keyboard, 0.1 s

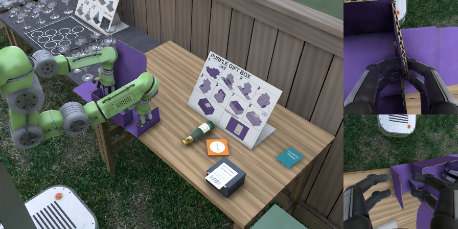R -160 1120 1159, -25 94 23, -64 -34 69, 43, tips 19 -30 131, 18 29 130, -18 29 130, -18 -29 131. L -357 1239 1443, -19 98 -8, -64 -7 76, 0, tips 19 8 146, 18 -5 143, -18 -7 139, -18 7 140. Base. Camera 2033, 0 69 72, 100 0 0

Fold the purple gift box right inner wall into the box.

R> d8 f4 w10 k3 q1 l3 x7 thumb 0 2 0 index 0 -2 0 middle 0 -2 0 ring 0 2 0
